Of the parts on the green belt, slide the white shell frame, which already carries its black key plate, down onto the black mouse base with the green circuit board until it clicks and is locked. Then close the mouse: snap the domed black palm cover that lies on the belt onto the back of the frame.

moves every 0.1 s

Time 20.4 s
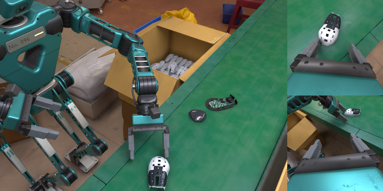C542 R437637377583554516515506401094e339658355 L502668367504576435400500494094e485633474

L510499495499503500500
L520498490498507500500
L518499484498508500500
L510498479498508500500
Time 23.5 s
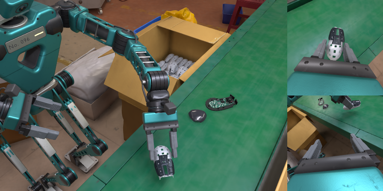C542 R437637377583554516515506401094e339658355 L512655359511573433401500484054e481624464

L516489516499482501500
L517494517500482501500
L518498518500482500500
L518500520500482500500
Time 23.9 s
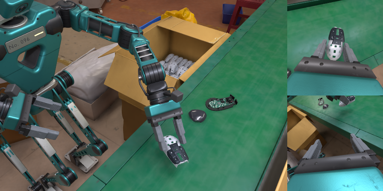C542 R437637377583554516515506401094e339658355 L520653367529573438409500458054e486623471

L518500520500482501500
L518500519501482500500
L518501520501482500500
L517501520500482500500
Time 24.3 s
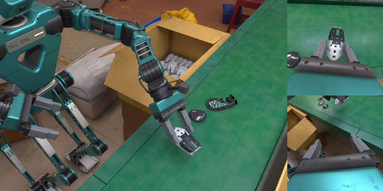C542 R437637377583554516515506401094e339658355 L528653376545573448425500434054e488622475

L517500520500482500500
L517500520500482500500
L518501521500483500500
L518501521500483500500
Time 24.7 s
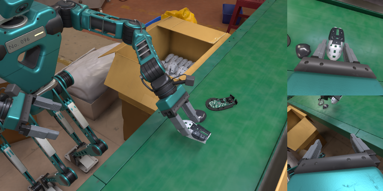C542 R437637377583554516515506401094e339658355 L536654385557573462445499416054e489621477

L517500521500482500500
L516500521500482500500
L516500521501482500500
L516500521501482500500
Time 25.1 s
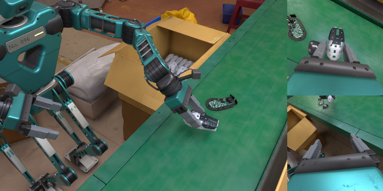C542 R437637377583554516515506401094e339658355 L544654394565573480470500404054e489620477

L516501520500482500500
L516501521500482500500
L515501521500482500500
L515500521500482500500
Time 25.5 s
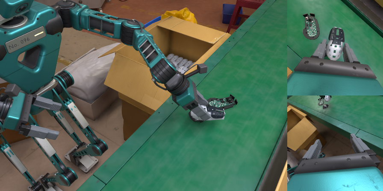C542 R437637377583554516515506401094e339658355 L551654404568573498498499400054e488619474

L515500521500482500500
L515500521500483500500
L513500520501484500500
L511500517501486500500
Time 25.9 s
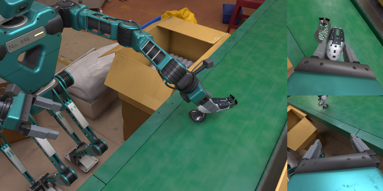C542 R437637377583554516515506401094e339658355 L557654413566573516524500403054e485618469

L506500509500492500500
hold
L501500500
hold
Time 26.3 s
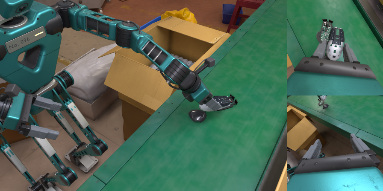C542 R437637377583554516515506401094e339658355 L558654414565573519528500404054e483617466

L500500500
L501500502
L508501512
L516503523500499500500
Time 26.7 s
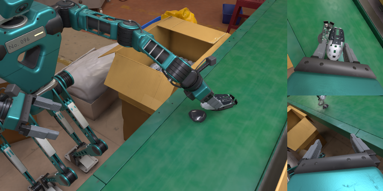C542 R437637377583554516515506401094e339658355 L561654418565573519528500404054e485617468

L521505529
L521508529
L515515521
L509520512500500499500
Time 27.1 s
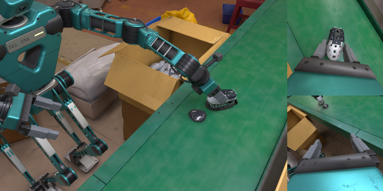C542 R437637377583554516515506401094e339658355 L569660428565573519529499404054e489619477

L504519505
L501516502
L500512500500500500490
L500509499500500500490
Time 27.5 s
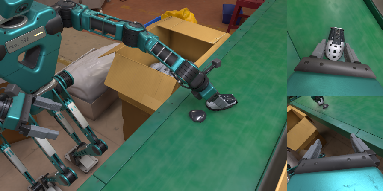C542 R437637377583554516515506401094e339658355 L569666429566573519529499404060e489623477

L500509500500500501490
L500510500499500502490
L500514500499500503490
L499517500499500504490
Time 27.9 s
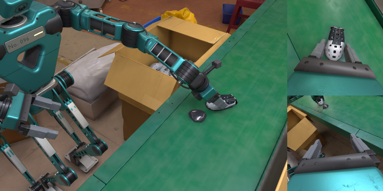C542 R436637377583554516515506401094e339658355 L569666429565573519529499404062e488623477

L499519500500500504500
L499521499499500505500
hold
L499520499500500503500
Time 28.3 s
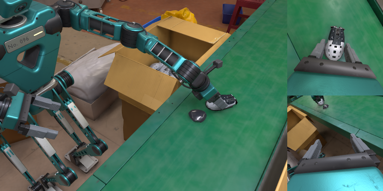C542 R436637377583554516515506401094e339658355 L569666429564575519529499404062e488623475

L499515499500500501500
L499509499501500500500
L499504499501500499500
L499499499501500499500
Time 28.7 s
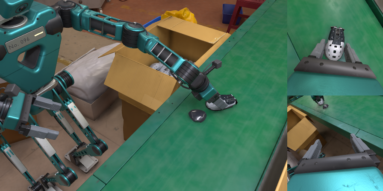C542 R437637377583554516515506401094e339658355 L569666429565573519529499404063e488623477

L499496499
L500494500
L500494500
L500498500
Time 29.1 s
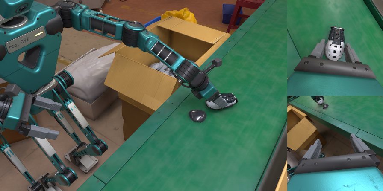C542 R437637377583554516515506401094e339658355 L569664429565573520529500404063e489622477

hold
hold
L502505500
L503508500499499500517
L502506500
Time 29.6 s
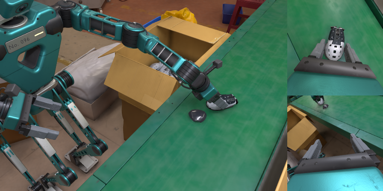C542 R437637377583554516515506401094e339658355 L570666429565573520530499405063e488623476

hold
hold
hold
hold
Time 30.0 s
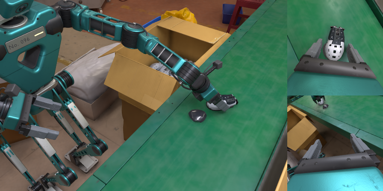C542 R437637377583554516515506401094e339658355 L570667429565573520530499405080e488623476

hold
hold
L500485499500501500500
L498471498500503501500
L489472492500508502500
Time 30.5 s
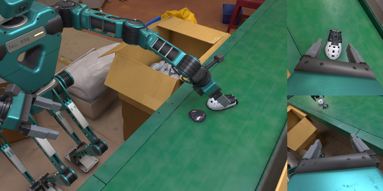C542 R437637377583554516515506401094e339658355 L569659428565574517526499404080e489620477

L480481486500513504488
L472491481500516505500
L468497479500518505500
L467501478500518505500
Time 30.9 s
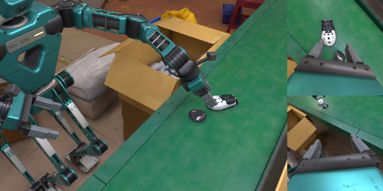C542 R437637377583554516515506401094e339658355 L558655421563578503504500400069e492619486

L468502479500517505500
L471502481501515504500
L476502485501512504500
L487501492500507503500
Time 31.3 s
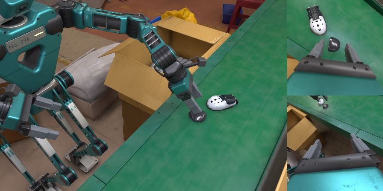C542 R437637377583554516515506401094e339658355 L544656412556582489480501402068e493620488

hold
L500501500500500500500
hold
L501502499
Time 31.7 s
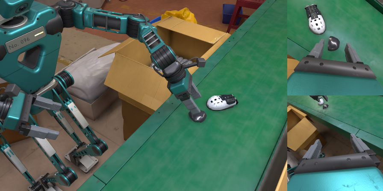C542 R437637377583554516515506401094e339658355 L544656412556582489480500402068e493620489

L507510498
L512520498
L510523498
L506522498
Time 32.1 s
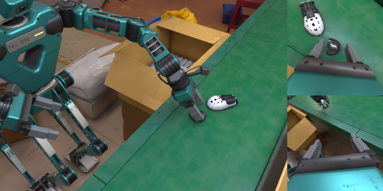C542 R437637377583554516515506401094e339658355 L548664411556582489480500402068e492623486

L503517499
L501513501
L500506500
L500502500
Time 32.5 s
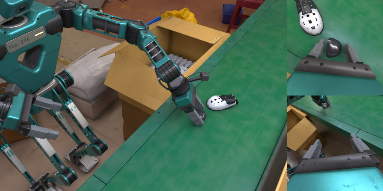C542 R437637377583554516515506401094e339658355 L549669411556582489480500402068e491626486

hold
L500500500500500500497
hold
hold
L500500500500500500497
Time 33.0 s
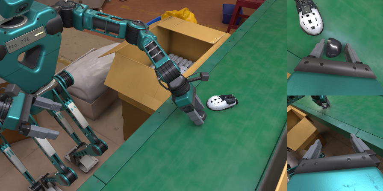C542 R437637377583554516515506401094e339658355 L549669411556582489480500402065e491626486

hold
L500500500500500500497
hold
L500500500500500500497
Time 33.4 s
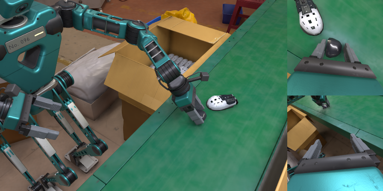C542 R437637377583554516515506401094e339658355 L549669411556582489480500402059e491626486

hold
L500500500500500500497
hold
L500500500500500500497
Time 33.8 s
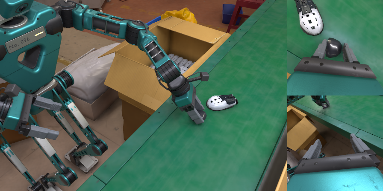C542 R437637377583554516515506401094e339658355 L549669411556582489480500402053e491626486

hold
L500500500500500500497
hold
L500500500500500500497
hold
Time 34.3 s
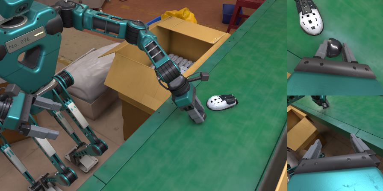C542 R437637377583554516515506401094e339658355 L549669411556582489480500402047e491626486

hold
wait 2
L498500500500506500500
L497500499500513500500
L497500499500516500500
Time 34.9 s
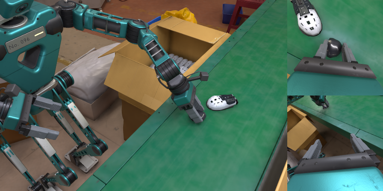C542 R437637377583554516515506401094e339658355 L548668411555582483470500405046e492626489

L496500498500518500500
L496500498500518500500
L496500499500518500500
L496500499499518500500
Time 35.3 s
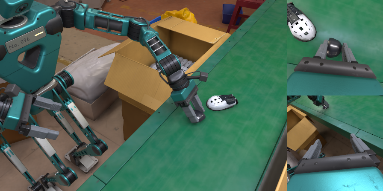C542 R437637377583554516515506401094e339658355 L546669410548582469445501416046e493627496

L495500499499518500500
L495500499500517500500
L495500499500517500500
L495500499500518500500
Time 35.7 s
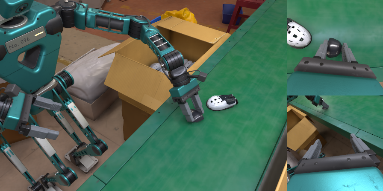C542 R437637377583554516515506401094e339658355 L544669410540582458427500432046e494627501

L495500499500518500500
L495500499500517500500
L496500500500514500522
L498500501500508500500
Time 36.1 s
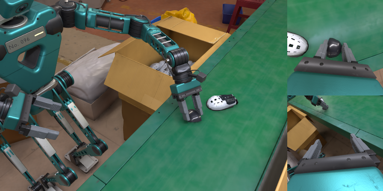C542 R437637377583554516515506401094e339658355 L542668410526582449411501455048e494628503

hold
L500500500
hold
hold
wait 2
